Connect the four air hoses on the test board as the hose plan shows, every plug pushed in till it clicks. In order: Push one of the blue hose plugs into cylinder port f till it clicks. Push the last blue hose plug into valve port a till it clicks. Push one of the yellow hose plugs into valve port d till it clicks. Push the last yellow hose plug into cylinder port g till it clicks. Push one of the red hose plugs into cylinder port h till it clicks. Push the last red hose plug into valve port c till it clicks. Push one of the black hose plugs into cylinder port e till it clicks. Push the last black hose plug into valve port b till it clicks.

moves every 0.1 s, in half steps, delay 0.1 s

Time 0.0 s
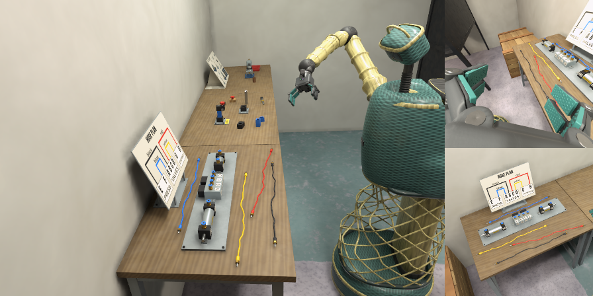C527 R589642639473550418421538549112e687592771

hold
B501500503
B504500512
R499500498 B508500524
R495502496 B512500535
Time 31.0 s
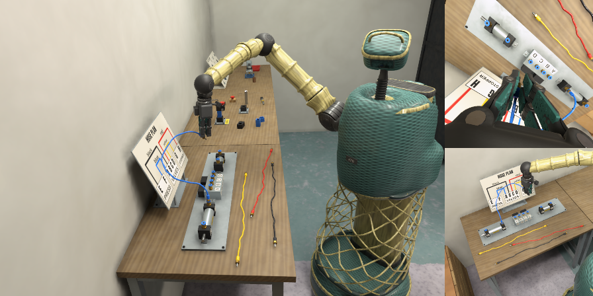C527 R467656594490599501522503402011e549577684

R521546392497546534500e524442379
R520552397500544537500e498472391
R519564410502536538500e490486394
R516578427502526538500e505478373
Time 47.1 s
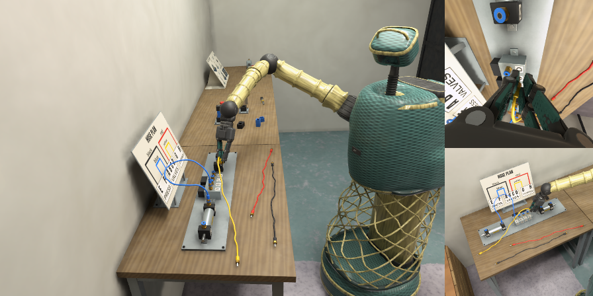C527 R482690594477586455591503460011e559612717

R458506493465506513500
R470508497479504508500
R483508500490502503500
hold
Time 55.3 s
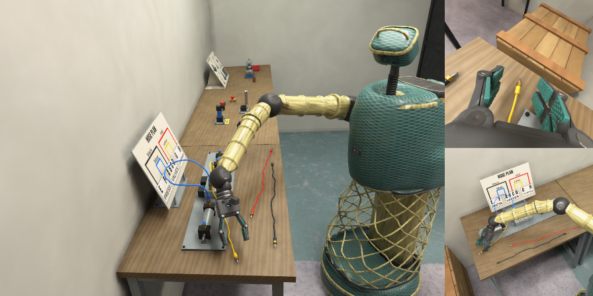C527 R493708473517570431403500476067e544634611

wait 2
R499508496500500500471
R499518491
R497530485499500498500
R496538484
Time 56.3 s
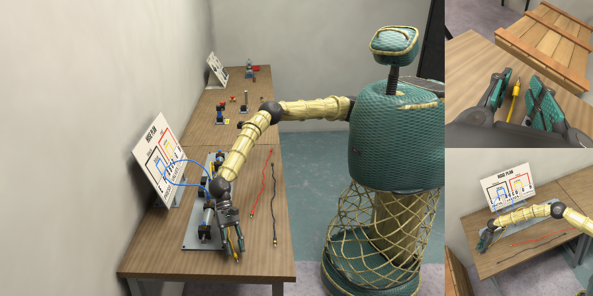C527 R491717469518569430403501476038e545642606

R502506499
hold
hold
R500500500500500500462
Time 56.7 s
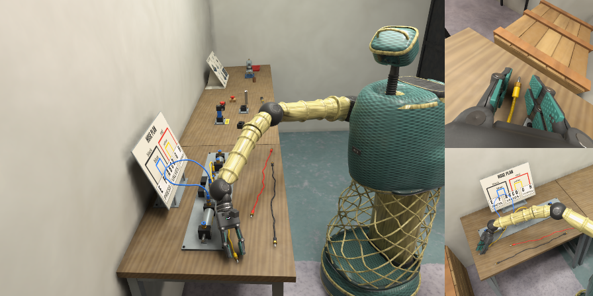C527 R492718469517569430403501477038e545643606

hold
hold
hold
hold
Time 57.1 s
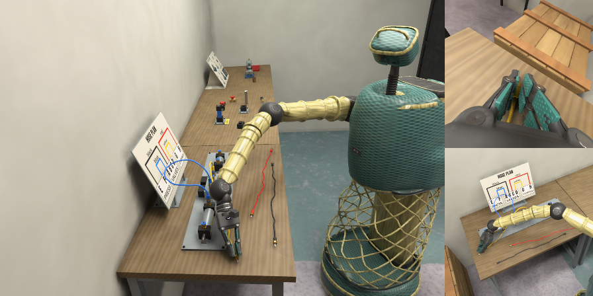C527 R492718469517569430403501477012e545643605

hold
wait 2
R502490499
R501476502501498502500e500490507
R502454513504496502500
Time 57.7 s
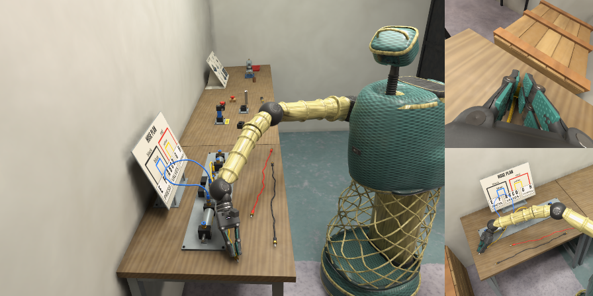C527 R492717469517569430403501477011e545643605

R504436526508492504500
R509418543513486508500
R511408556517482510500
R510402569523480511500
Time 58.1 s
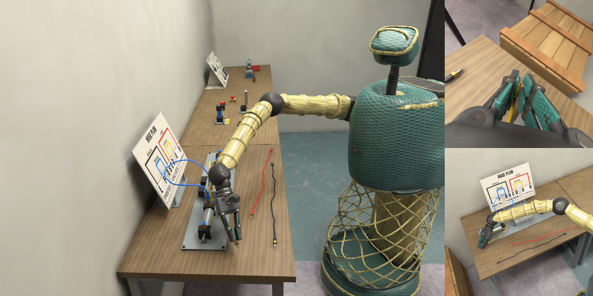C527 R493700477519576438405497468011e547627610

R510400576525476511500e525416524
R513402577525476511500e526422523
R513404577525476511500e530424521
R512400578525476511500e533426518
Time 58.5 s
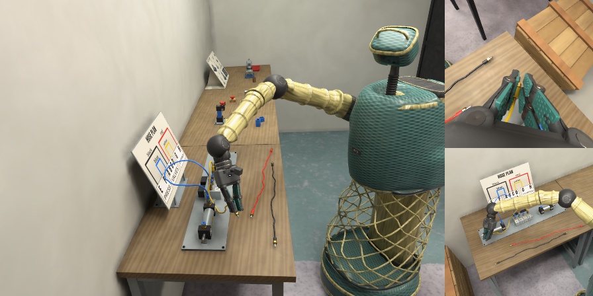C527 R495682491520586453411496454011e551614615

R512400578525476511500e536430516
R513402579525476511500e536434516
R514408581524476512500e534438523
R513414587520478510500e531438539
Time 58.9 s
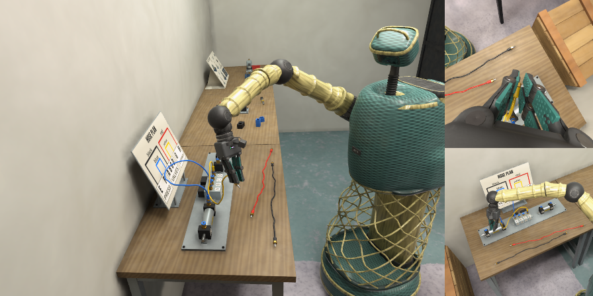C527 R498658511518595474422498437011e560594622

R513424597515478507500e525442556
R513434607509478506500e522444575
R515442610506480505500e520450589
R516444612505482504500
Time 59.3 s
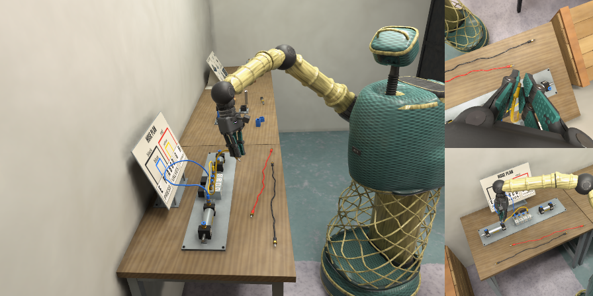C527 R501645529516597483432498427011e564585632

R516444612504480502500
R516446614504480502500e523466594
R515446613504482502500e523472594
R515446613505482504500e525476593
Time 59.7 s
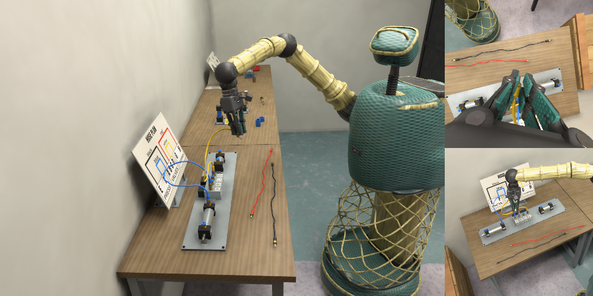C527 R504634553515598487442498418011e569575653

R515446613505480504500
R516446614505480504500
R517446613504480502500e531486588
R516446612502480503500e531492588
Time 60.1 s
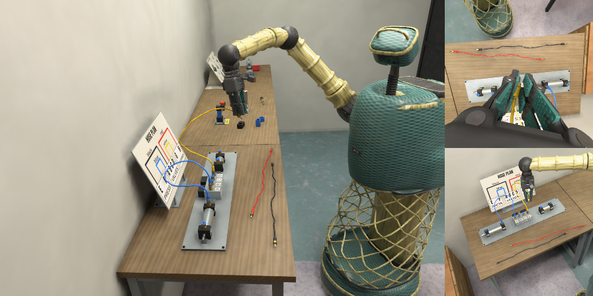C527 R508622578513599492454499411011e575570673

R512448609502482503500e530496582
R506460604505482504500e525500573
R493476593506484505500e517506562
R468508575505490506500
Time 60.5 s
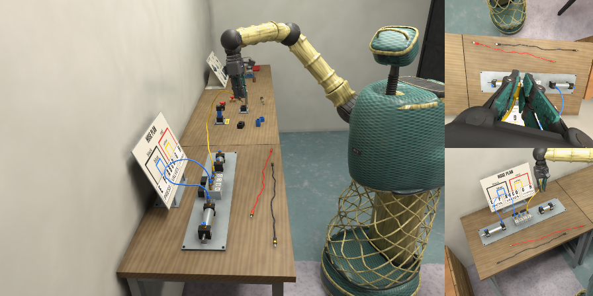C527 R510612601511599495467499406011e582569691

R446536559503494508500
R427562543504496509500
R417576532505498511500e466530505
R418584527505500514500e465532503
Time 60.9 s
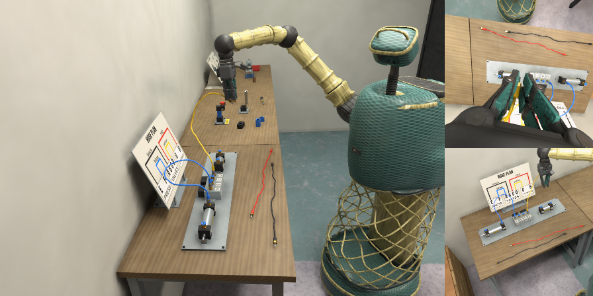C527 R498621613505600498471500404011e580573698

R424590525504500516500e472530505
R440596519505502521500e483522507
R457604512509504526500e491514509
R475612503511506532500e500504507
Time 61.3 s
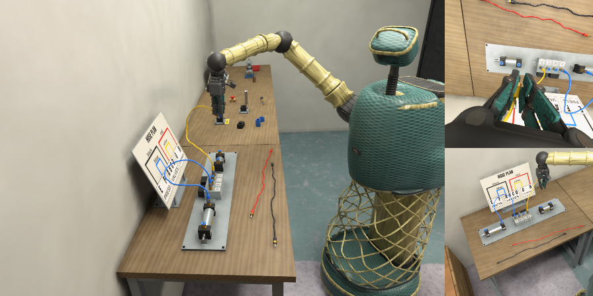C527 R483642618493600502470500405011e574579699

R490618497511506536500e507492503
R505618496512502543500e514482495
R514616495514498547500e518474480
R518612494515496548500e516470457
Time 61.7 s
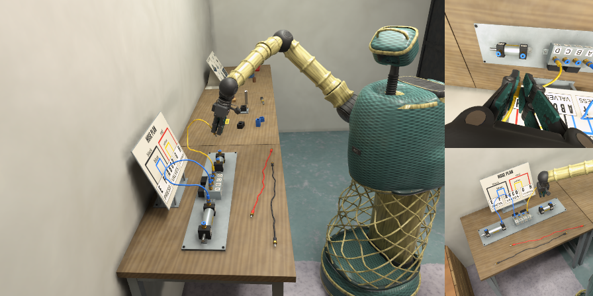C527 R481667618466593512467500405011e575578699

R518600494513494545500e510470441
R512584496511494536500e500480441
R506564498508496529500e488492449
R502542499506498518500
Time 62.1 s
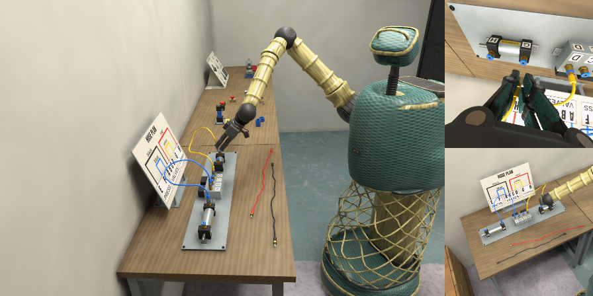C527 R483687617439577518471500404011e576573688

R499524498503498510500
R499510498
hold
hold
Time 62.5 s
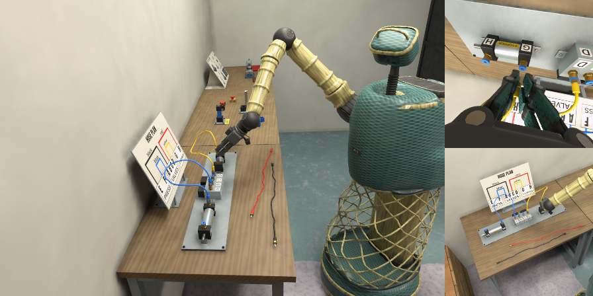C527 R483692617434573519472500404011e574573683

R502498499
hold
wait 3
R502504499
R502510499
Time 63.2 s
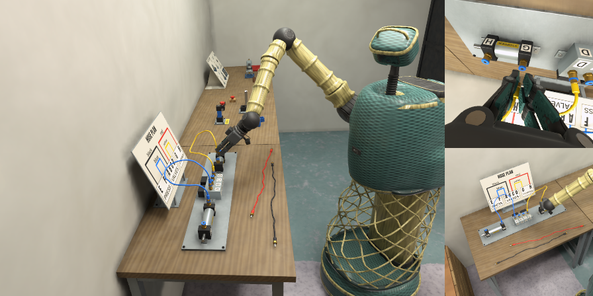C527 R483692617434573519472500404011e574573683

R500516497503500500500
R502520496
R502520496
R502518499
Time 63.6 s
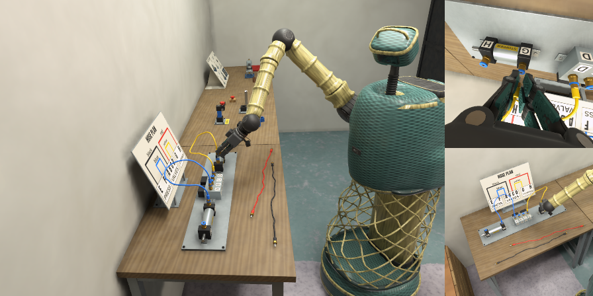C527 R483695617434572520472501404011e573574681

R500518500499500498500
R500520500
R503524500499500496500
R503530500
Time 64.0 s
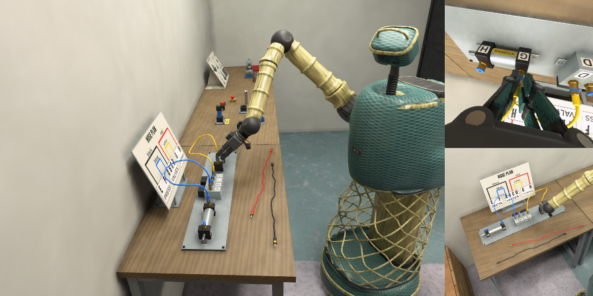C527 R483698617434572520472500404011e571576680

R503532500500500493500
R501538502e481522504
R500538500497500490500
R501542502
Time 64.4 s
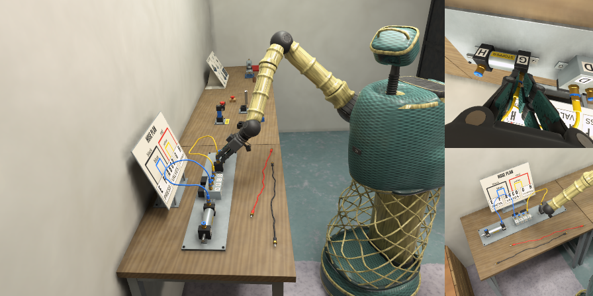C527 R483701617434572520472501404011e569577679

R501544502
hold
hold
hold
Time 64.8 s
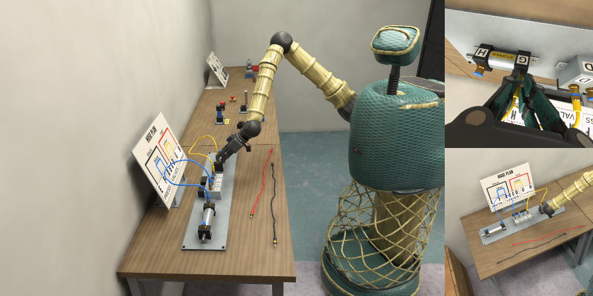C527 R483701617433571520472500404011e569578679

R501532502499500488500
R501518502499500491500
R501506502499500496500
R501496502500500497500
R500494500
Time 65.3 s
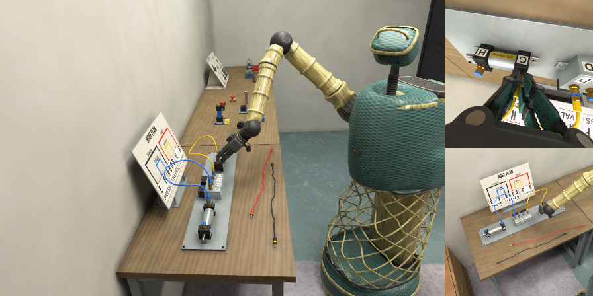C527 R483701617433571520472500404011e569577679

R500494500500500500500
hold
hold
R500496500
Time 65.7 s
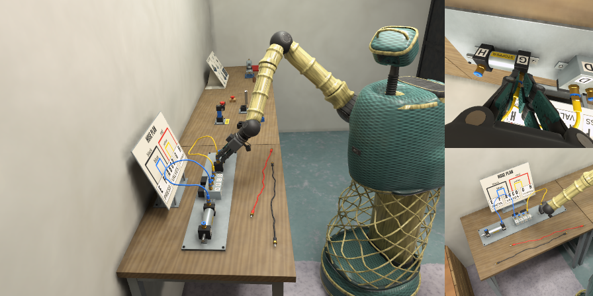C527 R483701617434573520472501404011e570577679

R500498500500500500516
hold
R503500500
hold
hold
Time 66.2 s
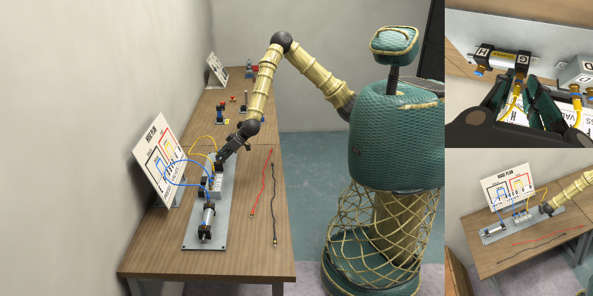C527 R483700617434573520472501404027e570577679

R508496497
R521490495
R540480491
R557474486e528476505
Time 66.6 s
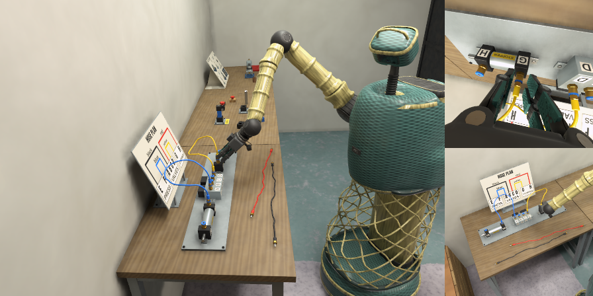C527 R485700616434573520472501404027e571575679

R567470487e533472505
R568472488e533472505
R553478491
R534488495
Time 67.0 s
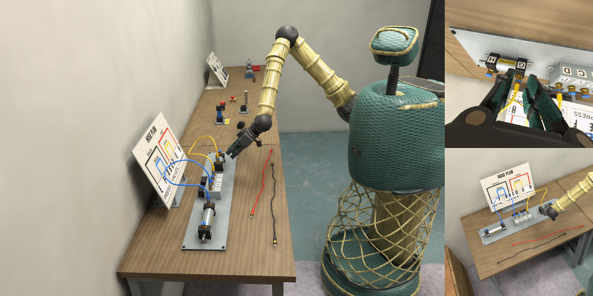C527 R499693614434572520472500404027e578569680

R514496499
hold
hold
hold
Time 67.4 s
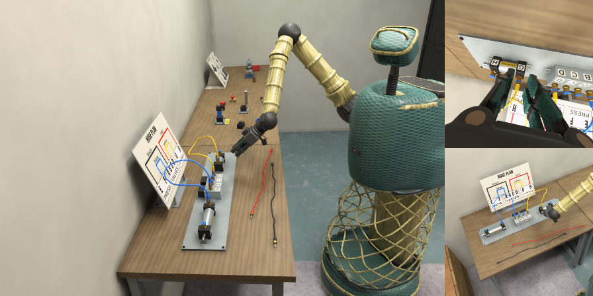C527 R503692613434573520472501404027e580568681

R500498497 B499500500
B490500500
B476500501
B463500507
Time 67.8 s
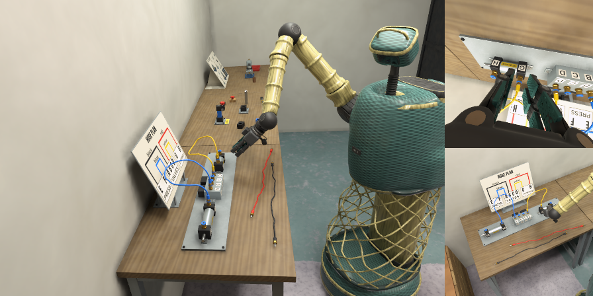C527 R504692615435573521471501404027e583567682

B458499510
B463499510
B477499509
hold
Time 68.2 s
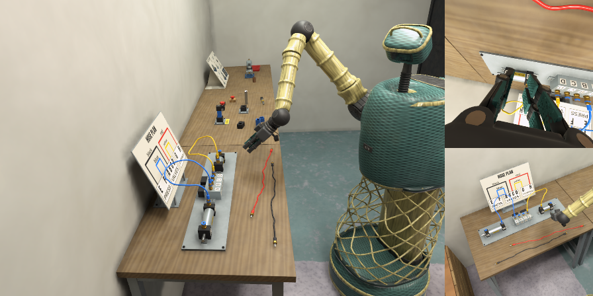C527 R521691621434572521471500404027e598567687

hold
hold
R504498502
hold
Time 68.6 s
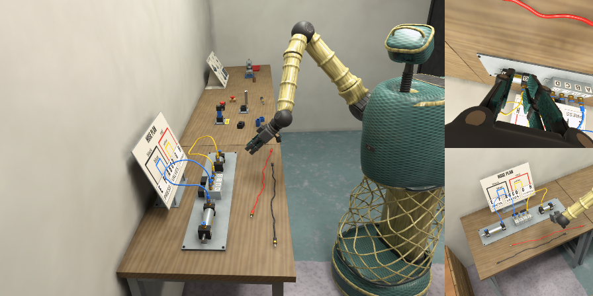C527 R522692618434573520472501404027e599568685

hold
hold
hold
hold
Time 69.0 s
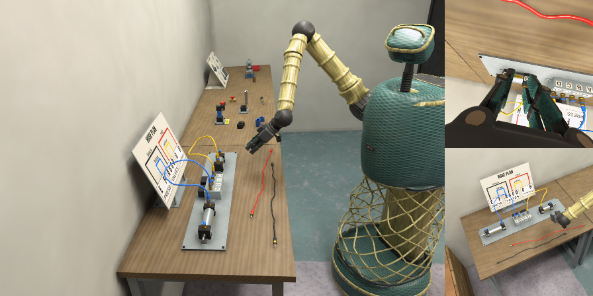C527 R522692619434573520472501404027e599568686

hold
R502502503502496496500 B500500500
R509502509505492489500
R516504518510484480500
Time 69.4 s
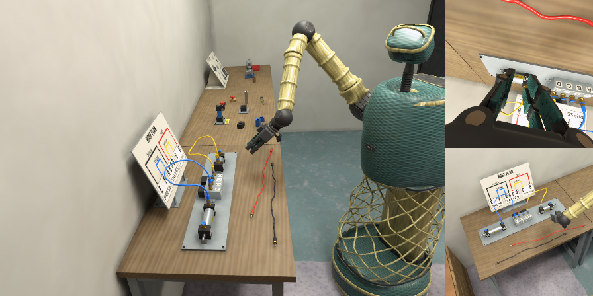C527 R522692619435573519473502404027e599568687

R520506525515478472500
R525508531520472466500e507508547
R530510535522468459500e501516553
R531510537523466456500e497520551
